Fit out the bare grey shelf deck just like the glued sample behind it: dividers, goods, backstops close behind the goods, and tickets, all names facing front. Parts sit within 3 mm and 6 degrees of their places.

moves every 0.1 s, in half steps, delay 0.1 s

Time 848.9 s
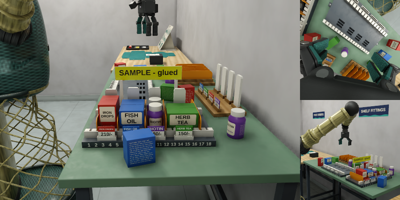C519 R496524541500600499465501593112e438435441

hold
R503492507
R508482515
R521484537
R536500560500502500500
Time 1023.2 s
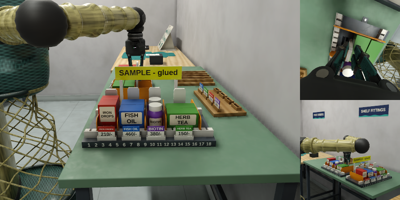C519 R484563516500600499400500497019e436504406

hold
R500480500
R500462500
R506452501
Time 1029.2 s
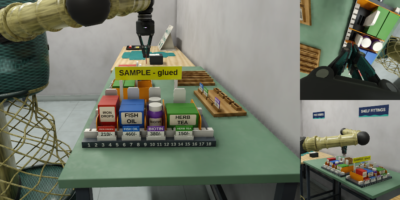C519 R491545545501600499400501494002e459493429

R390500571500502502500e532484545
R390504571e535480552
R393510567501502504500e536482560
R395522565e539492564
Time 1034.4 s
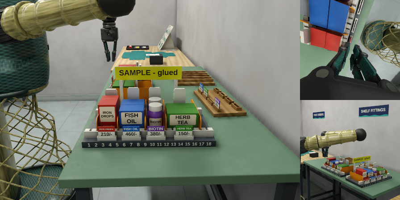C519 R448554572500600499400500497013e475488455

R495496495 B475501464
B477501466
B487500482
R505504507
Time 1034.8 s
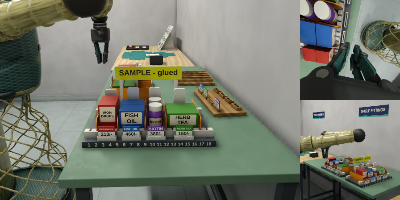C519 R440554556500600500400500507013e456488438

hold
R498500502
hold
hold
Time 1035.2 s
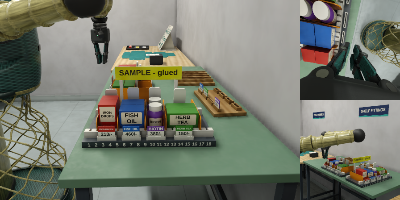C519 R440554556500600499400500507013e455488438

hold
R510484498
R527470494
R560472491
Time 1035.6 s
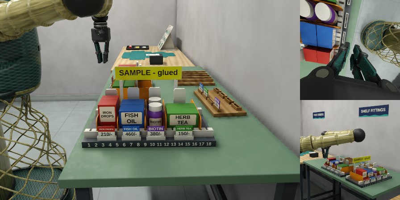C519 R442552556500600499400500507013e454488437

R589484487500498500500e490508484
R612496482500496500500e492518483
R622504480500494500503e496518487
R625506478500494498500e499514496
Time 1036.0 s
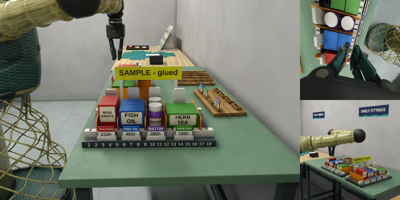C519 R462549553499600500400499505013e452488433

R624508480500494498506e502512500
R624508480498494498500e507510507
R624508480498494498504e510512512
R626508480500494498500e512508516
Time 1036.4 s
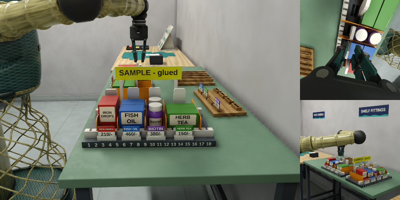C519 R489551548499600499400499500023e453491433

R626508480500494498503e515506522
R624508482501494496500e520506531
R624508482499494496500e521506535
R624508480498494498500e522506540
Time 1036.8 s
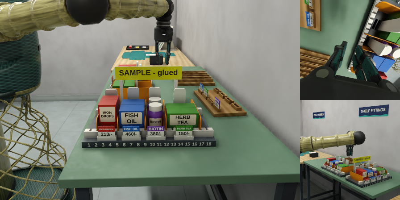C519 R517553543499600500400499495027e456493439

R624508482500494498500e526510546
R626510480501494496500e529512553
R622512482499494496500e528510559
R605518485e524510556
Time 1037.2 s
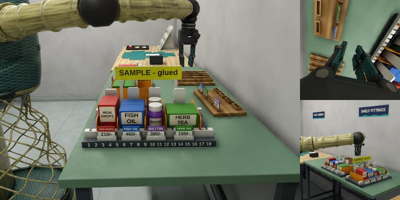C519 R544555538498600500400498491027e462495449

R583528488e523520550
R552544493
R523556497
R506558501
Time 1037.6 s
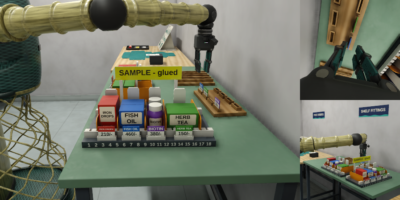C519 R560564536499600499401499490027e467500460

R500548502500500498500
R497528504
R498510502
hold
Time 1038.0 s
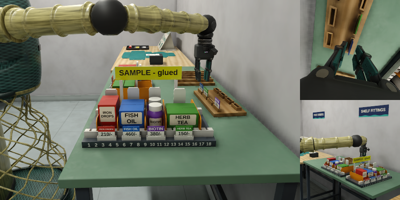C519 R560571536500600499401500490027e467502460

hold
R500500502
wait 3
R498508502
R498518502e502516500
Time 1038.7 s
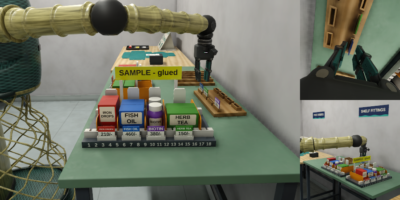C519 R560571536500600499401500490027e467502460

R498524502
R498526502
R498528502
R498528502
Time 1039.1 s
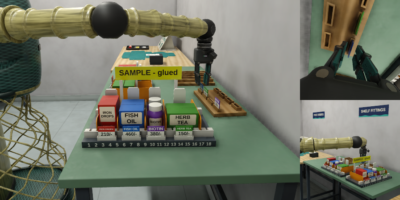C519 R560576536500600499401500490027e467505460

R500520500
R500508500
hold
R498498502500498500473
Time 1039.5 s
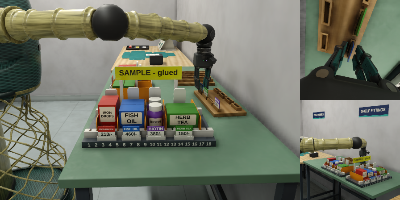C519 R560580536500600499401500490027e468507460

hold
hold
hold
hold
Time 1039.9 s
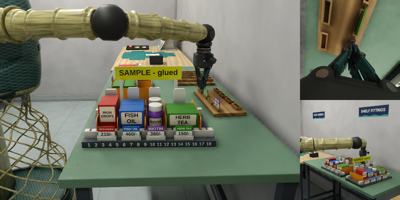C519 R560580536500600499401500489002e468507460

hold
R500480500
R500456500e497486495
R498428502e497474495
R492414503e497462495
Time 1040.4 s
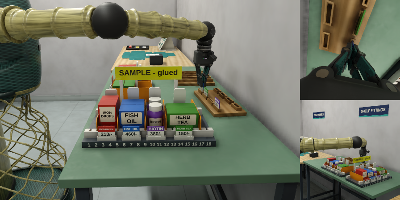C519 R560574536500600499401500489002e467504460

R477406507e492456487
R452416511e486462474
R425428513500502500500e482470459
R403440516e475474448
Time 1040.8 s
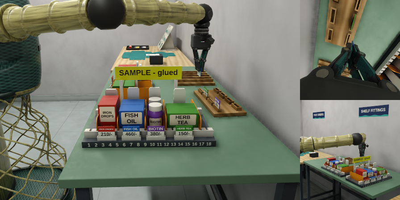C519 R554557537501600499401500489002e465497456

R390456518500502502500e473478448
R384468519e473480452
R380478521499502504500e474484456
R378484518e476492458
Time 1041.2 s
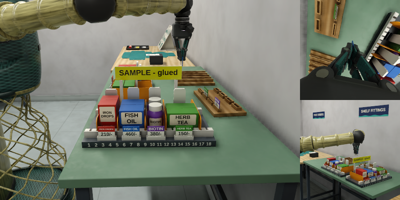C519 R532547541501600499400501491002e459491445

R380488519502504502500e477494462
R380492521e480496469
R378494520e482494473
R378496520499502504500e485494478
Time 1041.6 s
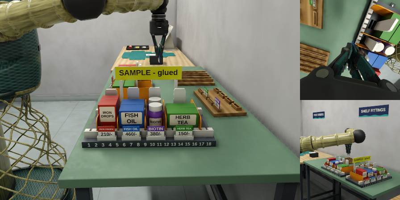C519 R506545545501600499400501493002e454490436

R380500521e488496482
R382502521500502502500e492494489
R380508521500502502500e495496493
R380514519e498498498
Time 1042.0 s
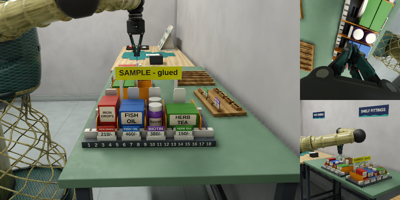C519 R480544549501600499400501494002e451488432

R384526519502502502500e502502502
R396540517e505506507
R421556513499502504500e511518510
R450568509e513528510
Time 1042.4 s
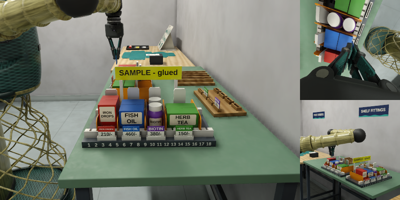C519 R456550553501600500400501496002e451488432

R477582505e511536506
R494588501e510542503
R498572500e506538499
R498550500
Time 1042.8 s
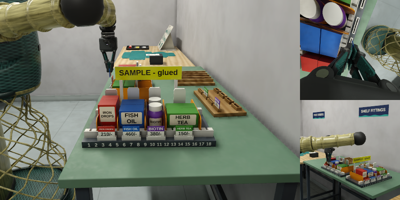C519 R449566553499600499400499496002e454495434

R500526502
R500510502
hold
hold
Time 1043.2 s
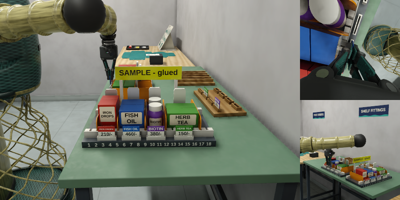C519 R449574554500600499400500496002e455499435

hold
hold
R499504504500500498500
R499510506
R497512504
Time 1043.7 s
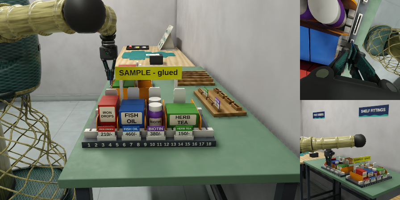C519 R449574554500600499400500496002e455499435

R500512502
R500514500
R500514500
R500516502
